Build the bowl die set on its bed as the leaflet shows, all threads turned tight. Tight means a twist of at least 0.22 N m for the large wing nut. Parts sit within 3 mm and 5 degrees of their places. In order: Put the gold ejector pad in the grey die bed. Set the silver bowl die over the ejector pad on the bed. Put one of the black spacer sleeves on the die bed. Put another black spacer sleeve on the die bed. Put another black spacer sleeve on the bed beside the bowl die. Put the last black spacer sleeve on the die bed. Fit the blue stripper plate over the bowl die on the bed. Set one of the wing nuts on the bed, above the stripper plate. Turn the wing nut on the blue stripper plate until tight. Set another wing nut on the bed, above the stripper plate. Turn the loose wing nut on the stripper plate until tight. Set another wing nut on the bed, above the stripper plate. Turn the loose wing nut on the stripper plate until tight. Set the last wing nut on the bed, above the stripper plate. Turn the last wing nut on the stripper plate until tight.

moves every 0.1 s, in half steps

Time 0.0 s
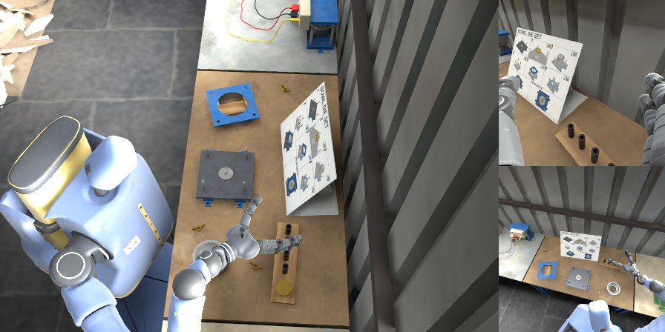C558 R520881441574522563564506423153t500408677i515590678m485590678e444924301

R498498504
R498496504
R500492503e494502497
R500484503e494494497
R498478504e494488497
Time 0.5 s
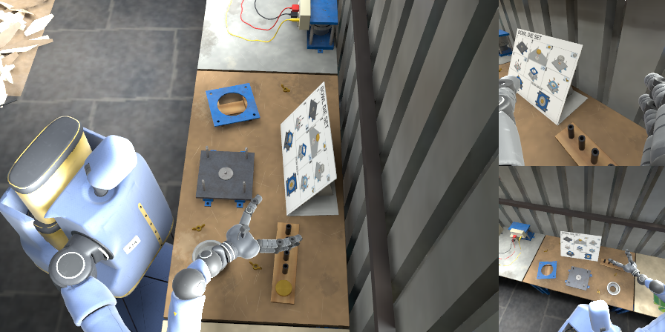C558 R520880441574522563564506423153t500408677i515590678m485590678e444923301

R498472504e494482497
R499466501e493476496
R499460501e494470497
R498454504e496466496
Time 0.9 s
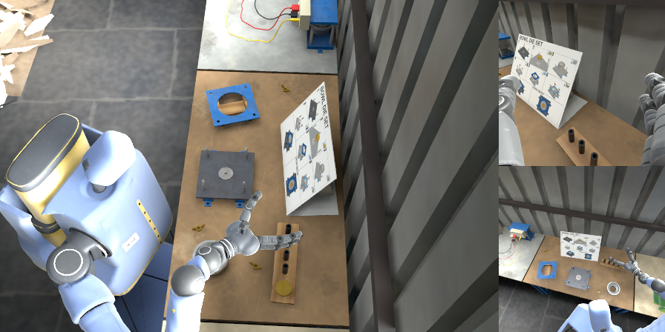C558 R519872441574522563564506423153t500408677i515590678m485590678e444916301

R498450504e497460500
R498450504e494460497
R498456504e493464496
R500458503e493468496
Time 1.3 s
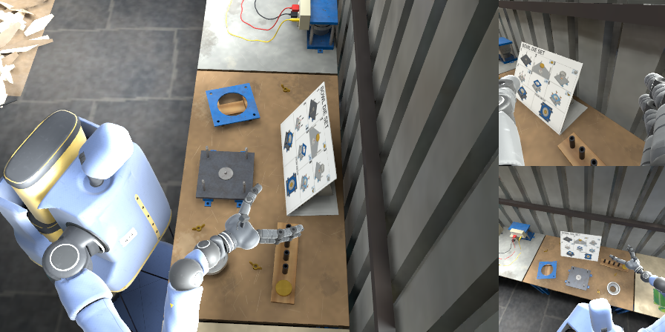C558 R519862441574522563564506423153t500408677i515590678m485590678e444906301

R500460503e494470497
R500460503e494472497
R498460504e494470497
R498458504e494470497
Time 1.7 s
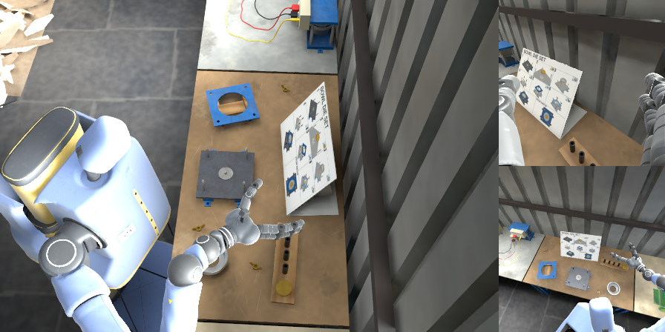C558 R520855441574522563564506423153t500408677i515590678m485590678e444898301

R498454504e494464497
R498454504e493466496
R498456504e493466496
R500454503e493464496
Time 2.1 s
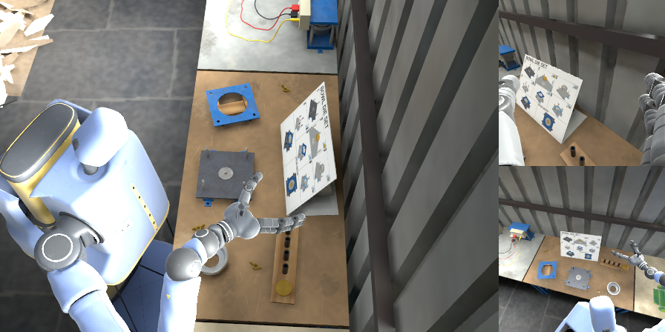C558 R519845441574522563564506423153t500408677i515590678m485590678e444888301

R500454503e494466497
R498454504e494466497
R498452504e494462497
R498454504e493464496
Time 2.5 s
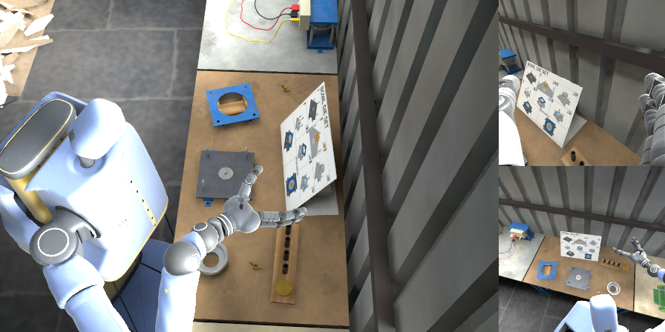C558 R520836441574522563564506423153t500408677i515590678m485590678e444878301

R497454503e493464496
R497458503e493468496
R498464504e494476497
R500458503e494470497
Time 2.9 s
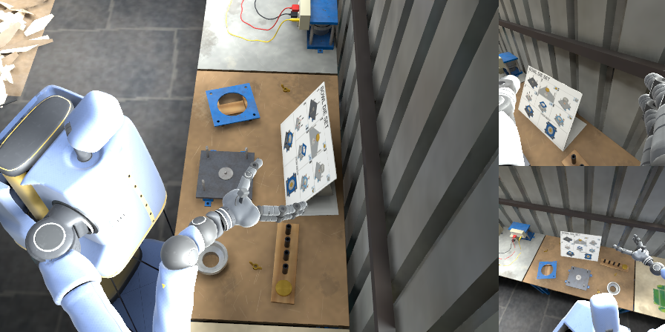C558 R519826441574522563564506423153t500408677i515590678m485590678e444870301

R500462503e493474496
R498468504e493480496
R498466504e493474498
R498460504e493472496
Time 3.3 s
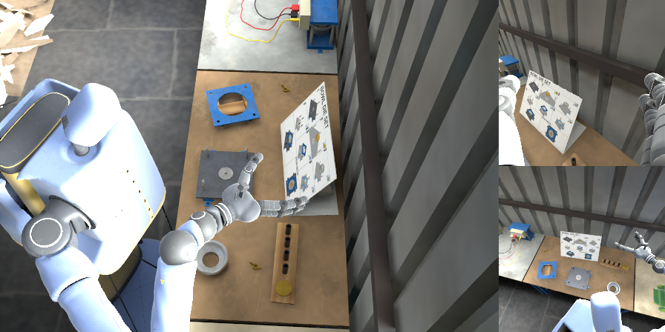C558 R520819441574522563564506423153t500408677i515590678m485590678e444862301

R498456504e493468496
R498458504e493468496
R498462504e493470498
R498458504e494470497
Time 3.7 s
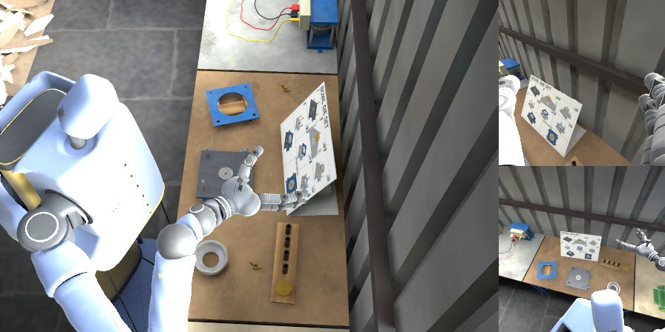C558 R519811441574522563564506423153t500408677i515590678m485590678e444854301

R498452504e494466497
R498456504e493466498
R498454504e493464496
R498460504e493470496
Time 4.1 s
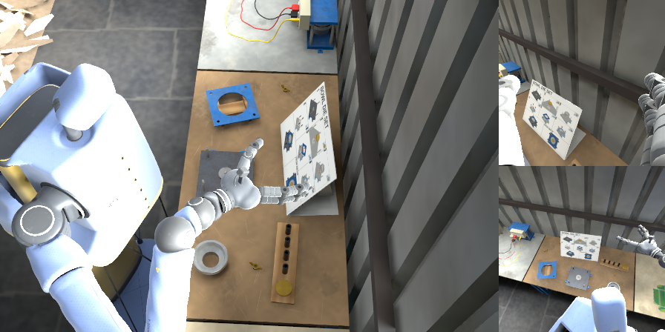C558 R519802441574522563564506423153t500408677i515590678m485590678e444845301

R498466504e493478496
R498464504e493478496
R498458504e493468498
R500454506e493466496
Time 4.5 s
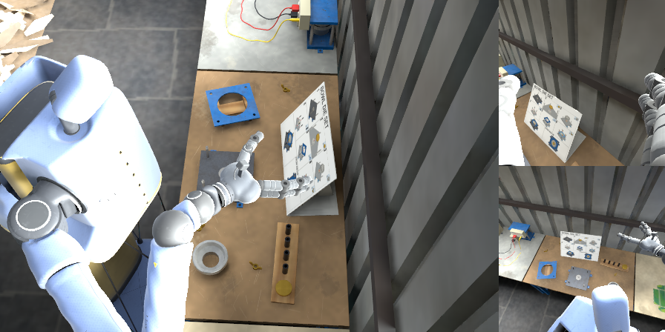C558 R519793441574522563564506423153t500408677i515590678m485590678e444837301

R500454506e493466496
R498458504e492468497
R497464503e490474495
R498468504e490478495
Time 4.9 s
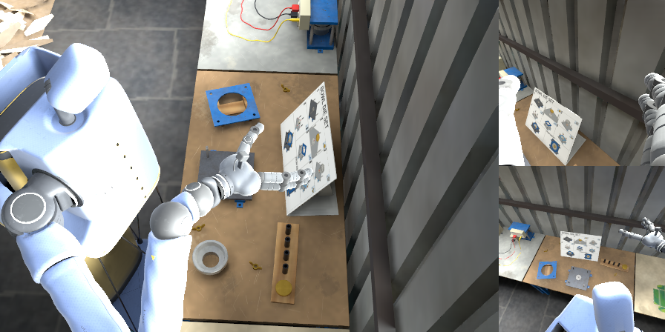C558 R519785441574522563564506423153t500408677i515590678m485590678e444828301

R498474504
R498482504e493494496
R498488504e493500496
hold
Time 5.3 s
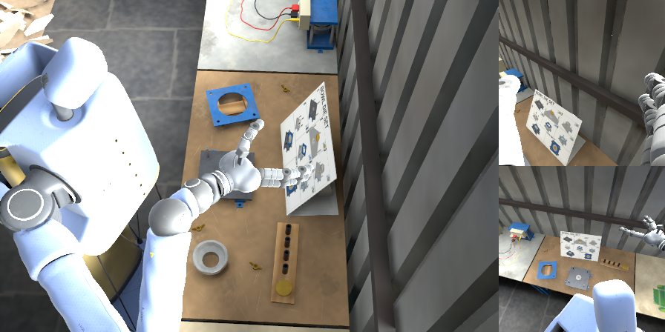C558 R520781441574522563564506423153t500408677i515590678m485590678e444824301

hold
hold
hold
R498494504
R498486504e493496498
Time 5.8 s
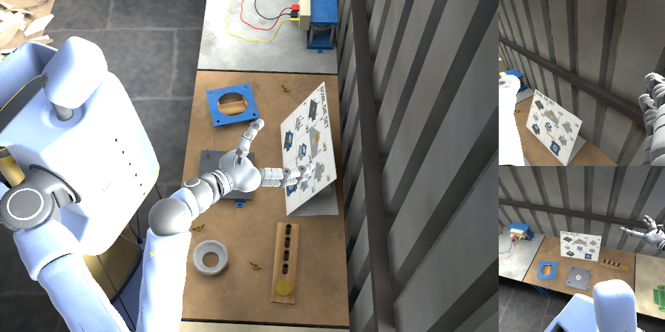C558 R519781441574522563564506423153t500408677i515590678m485590678e444824301

R498472504e493482498
R498456504e493470496
R498446504e494458497
R498446504e494458497
